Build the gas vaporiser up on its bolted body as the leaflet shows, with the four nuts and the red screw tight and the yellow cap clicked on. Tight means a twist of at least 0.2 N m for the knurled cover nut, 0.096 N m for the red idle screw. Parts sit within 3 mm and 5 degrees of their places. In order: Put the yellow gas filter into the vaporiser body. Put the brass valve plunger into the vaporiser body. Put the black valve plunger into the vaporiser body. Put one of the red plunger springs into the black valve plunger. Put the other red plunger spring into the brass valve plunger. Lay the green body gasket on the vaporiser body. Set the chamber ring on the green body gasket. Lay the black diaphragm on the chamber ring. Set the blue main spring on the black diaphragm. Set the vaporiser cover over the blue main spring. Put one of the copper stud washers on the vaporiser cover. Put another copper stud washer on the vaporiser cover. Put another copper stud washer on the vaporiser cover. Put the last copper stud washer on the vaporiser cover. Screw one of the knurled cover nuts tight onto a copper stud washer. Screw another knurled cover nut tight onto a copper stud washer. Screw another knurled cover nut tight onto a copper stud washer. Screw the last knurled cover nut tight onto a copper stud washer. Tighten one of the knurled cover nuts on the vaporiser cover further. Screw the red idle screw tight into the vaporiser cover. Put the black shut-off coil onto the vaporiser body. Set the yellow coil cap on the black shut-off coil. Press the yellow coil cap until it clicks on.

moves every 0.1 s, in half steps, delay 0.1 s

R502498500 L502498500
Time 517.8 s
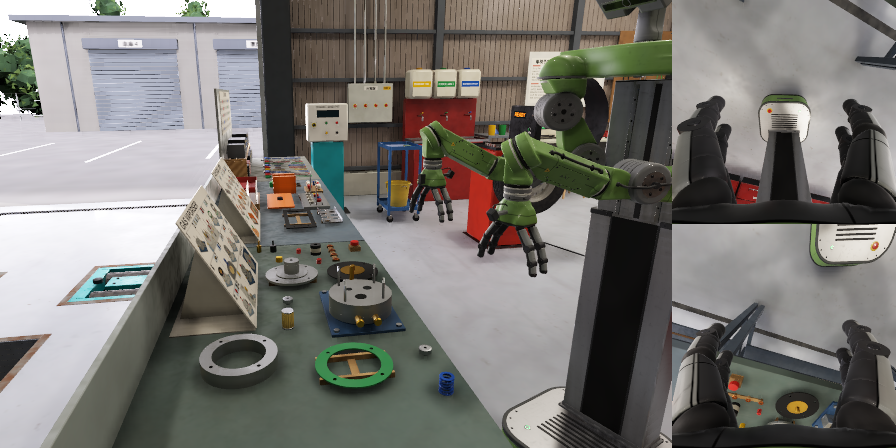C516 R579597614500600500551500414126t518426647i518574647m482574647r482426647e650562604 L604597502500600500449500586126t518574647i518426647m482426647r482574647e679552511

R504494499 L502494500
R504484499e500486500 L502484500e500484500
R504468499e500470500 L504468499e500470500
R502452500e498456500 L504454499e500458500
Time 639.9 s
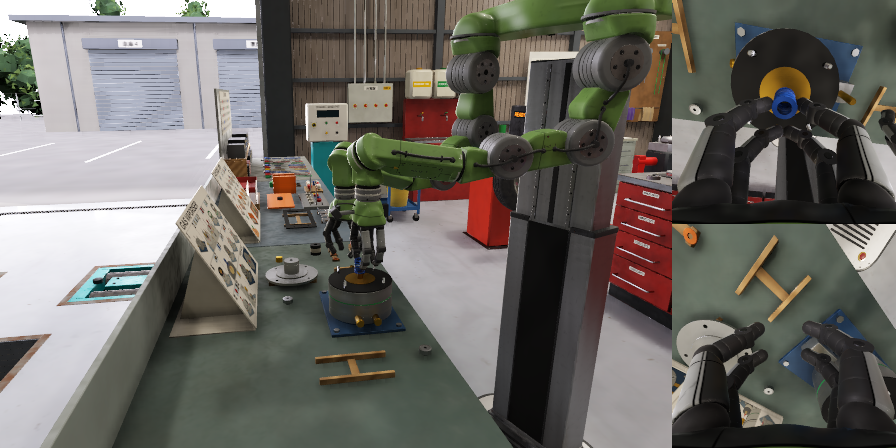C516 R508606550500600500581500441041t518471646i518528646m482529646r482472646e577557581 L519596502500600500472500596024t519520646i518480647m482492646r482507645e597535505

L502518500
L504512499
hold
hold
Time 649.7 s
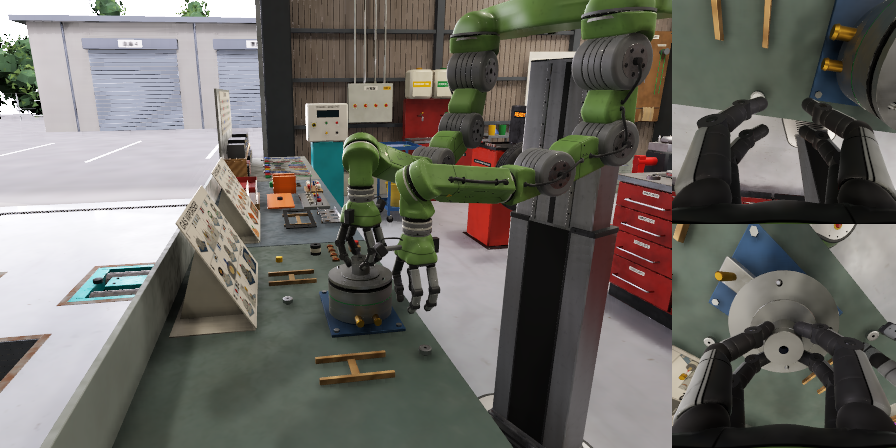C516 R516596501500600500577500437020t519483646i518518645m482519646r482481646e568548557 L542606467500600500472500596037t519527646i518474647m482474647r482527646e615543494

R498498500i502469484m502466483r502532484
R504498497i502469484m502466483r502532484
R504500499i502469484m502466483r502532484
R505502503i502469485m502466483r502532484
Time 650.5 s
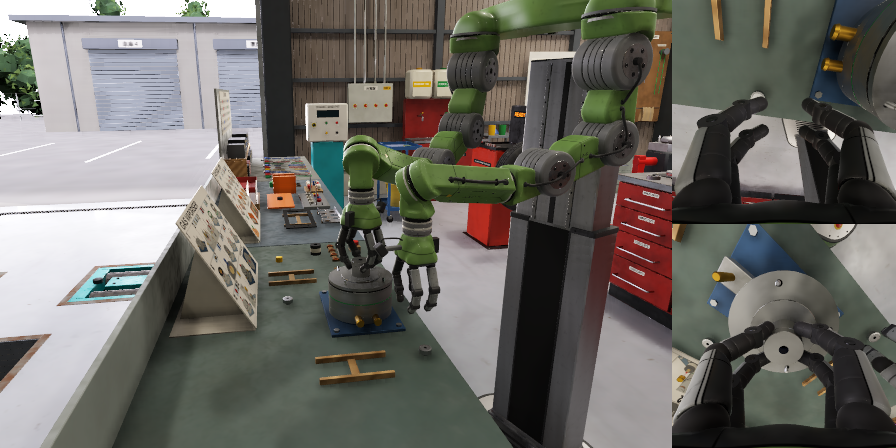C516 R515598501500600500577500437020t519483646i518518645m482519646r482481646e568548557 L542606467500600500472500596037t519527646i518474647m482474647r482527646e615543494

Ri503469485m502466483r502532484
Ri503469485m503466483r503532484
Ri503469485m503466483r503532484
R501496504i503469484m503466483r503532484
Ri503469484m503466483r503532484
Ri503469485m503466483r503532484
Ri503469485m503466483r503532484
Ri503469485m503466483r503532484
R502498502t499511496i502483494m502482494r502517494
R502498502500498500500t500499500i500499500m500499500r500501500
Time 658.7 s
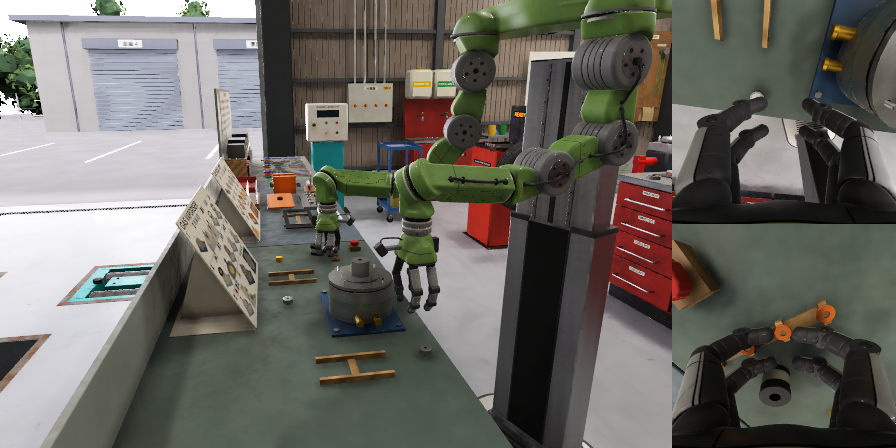C516 R494630605500600500474500404016t518483631i518515631m482515631r482484631e571563596 L542606468500600500472500596037t519527646i518474647m482474647r482527646e615543494

Rt500504500i500495500m500495500r500505500
Rt500499500i500500499m500495500r500505500
Ri500500499m500495500r500505500
Rm500495500r500505500
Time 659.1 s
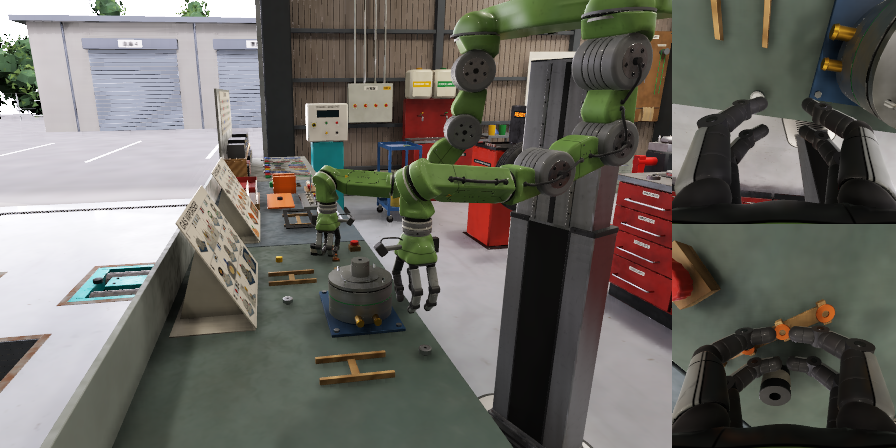C516 R494630605500600500474500404013t518484631i518513631m482509631r482491631e571563596 L542606468500600500472500596037t519527646i518474647m482474647r482527646e615543494

Rt500503499i500497499m500499499r500501499
Rt500505498i500494498m500497497r500504497
Rt500505498
R504496499t500505498i500493497m500496497
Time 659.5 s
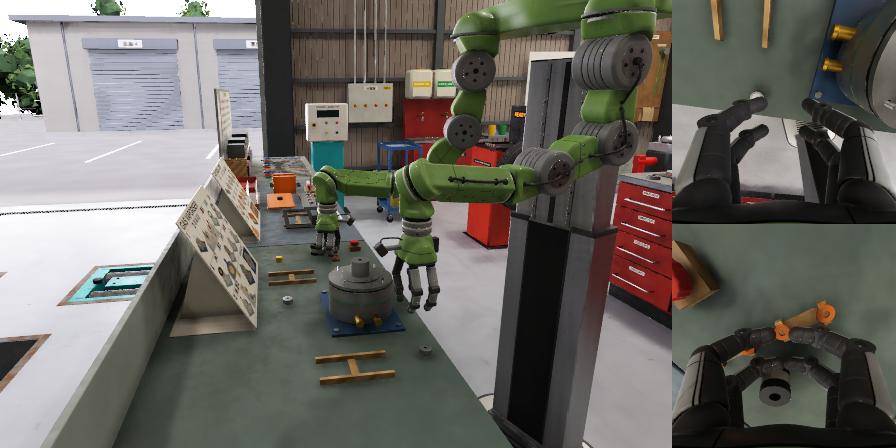C516 R494630605500600500474500404011t518485631i518512630m482507630r482493630e571563596 L542606468500600500472500596037t519527646i518474647m482474647r482527646e615543494

R504486499m500496498r500504498
R501472496
R502458477
R504454450
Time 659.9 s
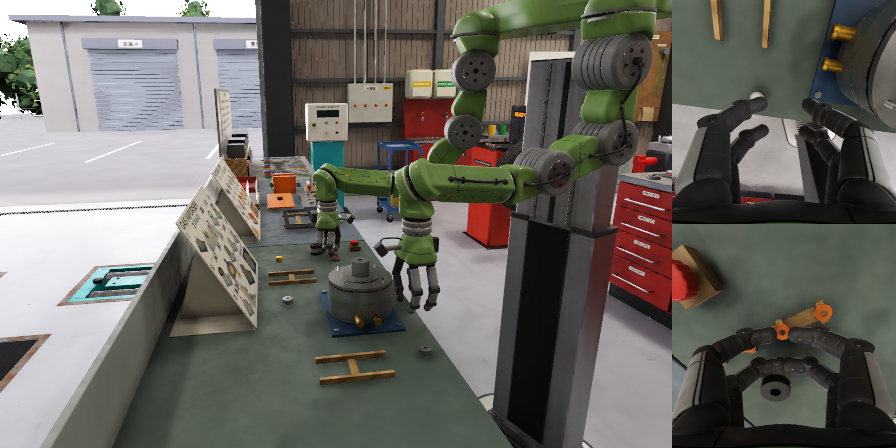C516 R494627605500600500474500404010t518486631i518512631m482506629r482494630e571563596 L542606468500600500472500596037t519527646i518474647m482474647r482527646e615543494

R505456424
R506458405
R506460397500502500500
R506462395
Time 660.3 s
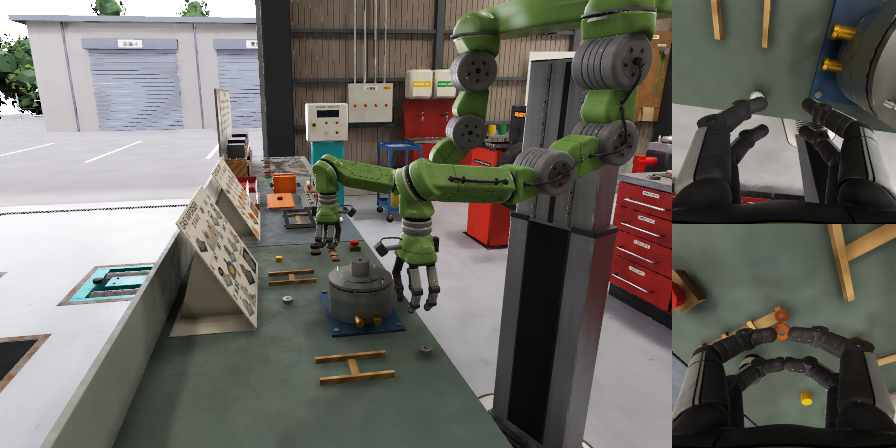C516 R495619591500600500474500404010t518486631i518512631m482506629r482494630e572562592 L542606468500600500472500596037t519527646i518474647m482474647r482527646e615543494

R506462395
R506462397
R504462397
R506464395
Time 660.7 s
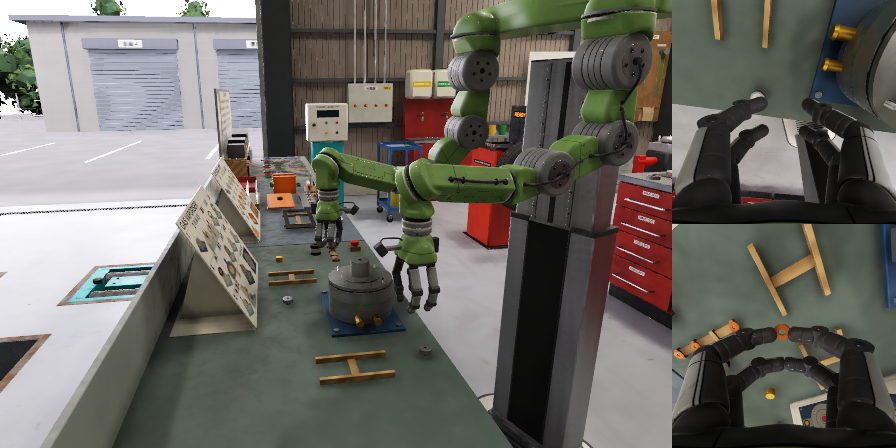C516 R496611570500600501473501404010t518486631i518512631m482506629r482494630e570561586 L542606467500600500472500596037t519527646i518474647m482474647r482527646e615543494

R506464395498502498500
R506464397
R506462397
R506462397
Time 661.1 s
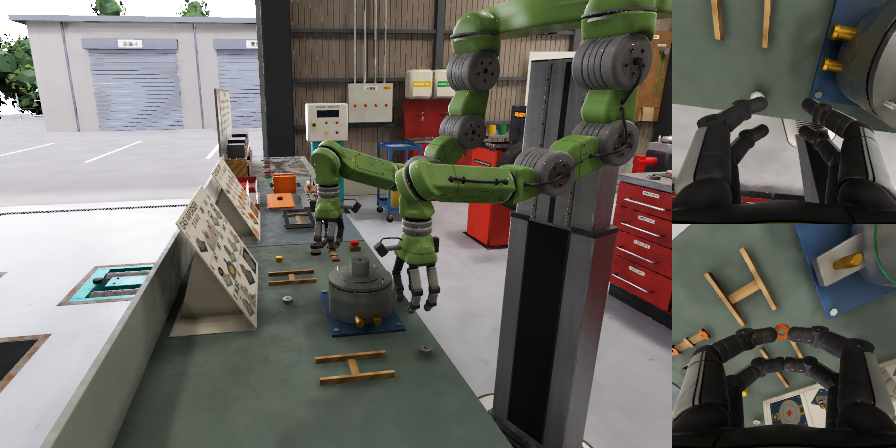C516 R496604548500600501472501404010t518486631i518512631m482506629r482494630e566557577 L542606467500600500472500596037t519527646i518474647m482474647r482527646e615543494

R506462397
R506462397
R506464399498502500500
R506472407
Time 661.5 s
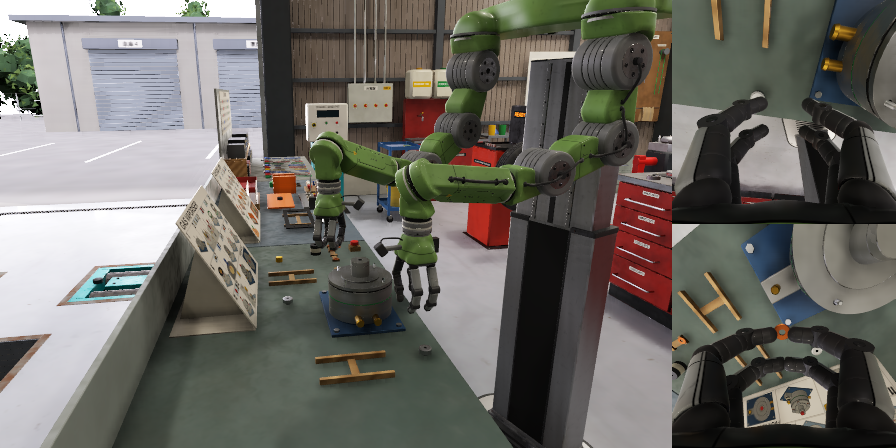C516 R497597526501600501472501404010t518486631i518512631m482506629r482494630e560551567 L542606467500600500472500596037t519527646i518474647m482474647r482527646e615543494

R506494436
R503514465
R502516489
hold
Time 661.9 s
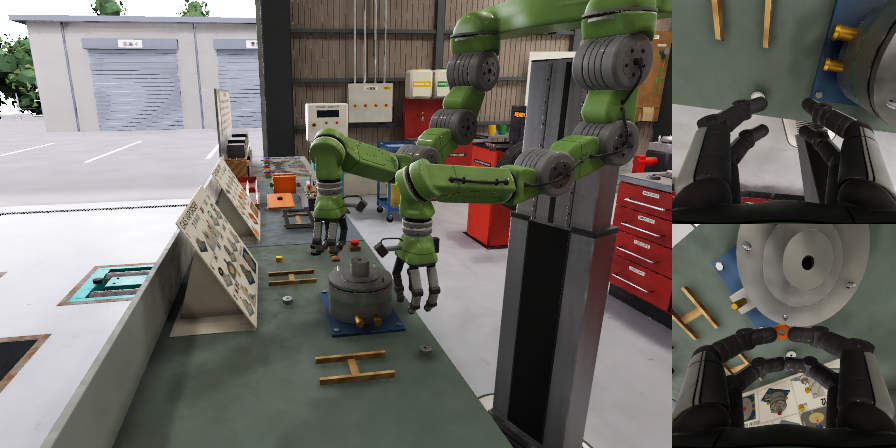C516 R498595512501600501471501404010t518486631i518512631m482506629r482494630e557547558 L542606467500600500472500596037t519527646i518474647m482474647r482527646e615543494

hold
hold
hold
hold
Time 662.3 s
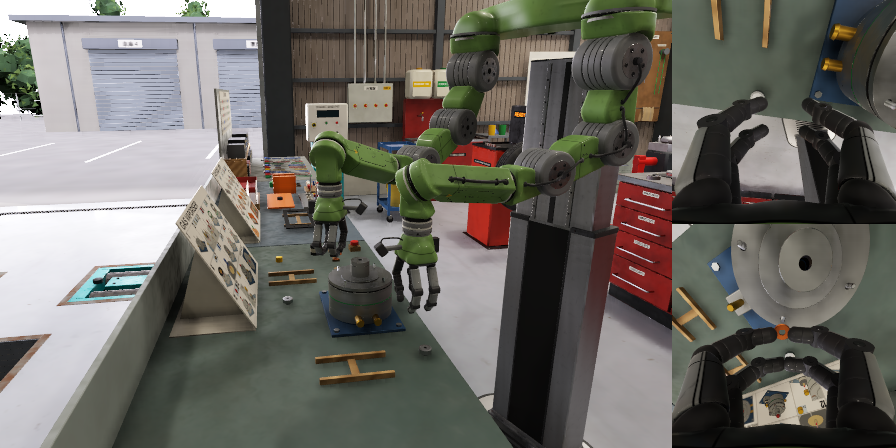C516 R498596511501600500471500404010t518486631i518512631m482506629r482494630e557547559 L542606467500600500472500596037t519527646i518474647m482474647r482527646e615543494

hold
R503500504
hold
hold
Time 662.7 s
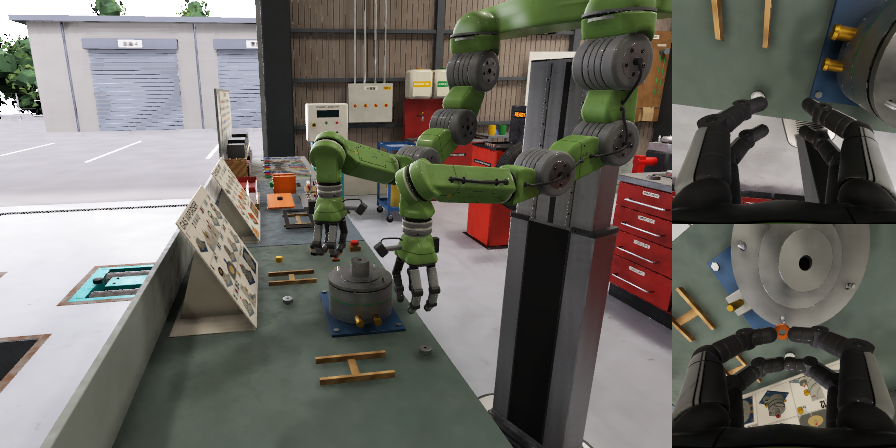C516 R498596512501600500471500404010t518486631i518512631m482506629r482494630e558547559 L542606467500600500472500596037t519527646i518474647m482474647r482527646e615543494

hold
hold
R502514500
R502528500
R502530500
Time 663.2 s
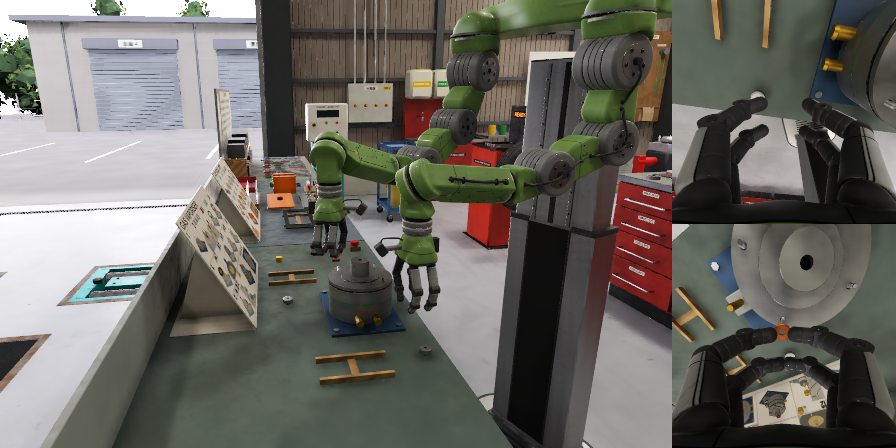C516 R498597512500600500471500404010t518486631i518512631m482506629r482494630e558548559 L542606467500600500472500596037t519527646i518474647m482474647r482527646e615543494

R502520500500500502500
R502512502
R502508502
hold
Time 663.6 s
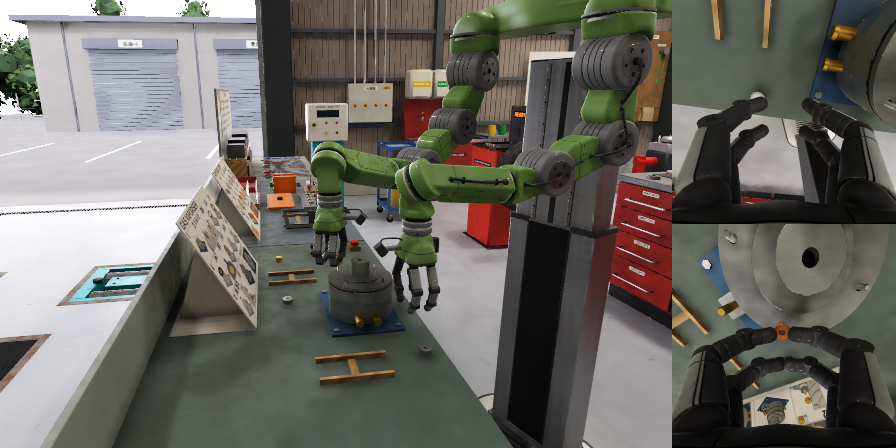C516 R498602511500600500471500404010t518486631i518512631m482506629r482494630e558549559 L542606467500600500472500596037t519527646i518474647m482474647r482527646e615543494

hold
R502498502
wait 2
R502500502
R502502502
R502504502
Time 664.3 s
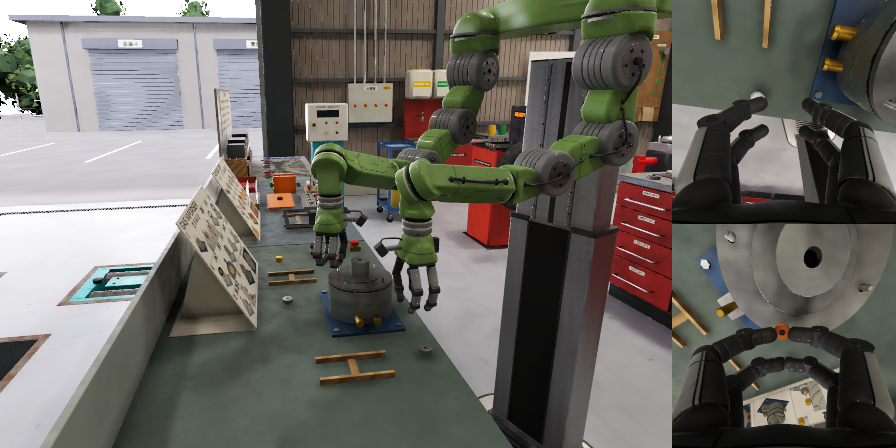C516 R498603511500600500471500404010t518486631i518512631m482506629r482494630e558549559 L542606467500600500472500596037t519527646i518474647m482474647r482527646e615543494

R502504502
R502508502
R502512502
hold
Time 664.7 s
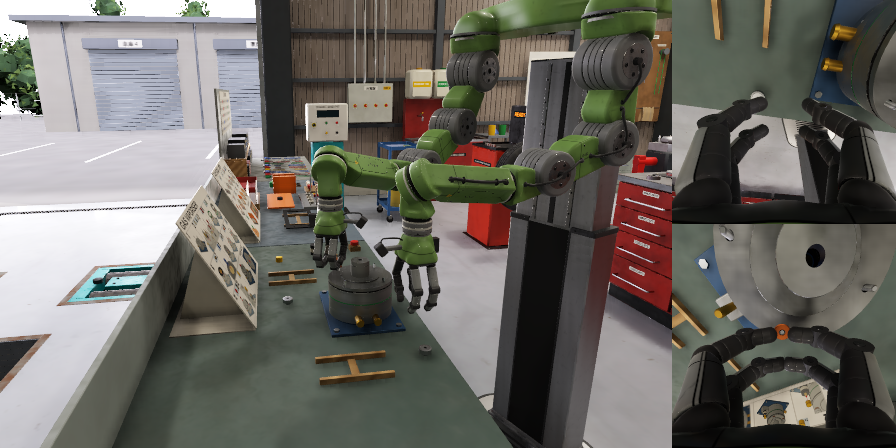C516 R498604511500600500471500404010t518486631i518512631m482506629r482494630e558549559 L542606467500600500472500596037t519527646i518474647m482474647r482527646e615543494

R502502502
hold
hold
Rt500502499i500497498m500498499r500502499 L516498476500496500500
Rt499500500i500499500m500499500r500501500 L529498449500492500500
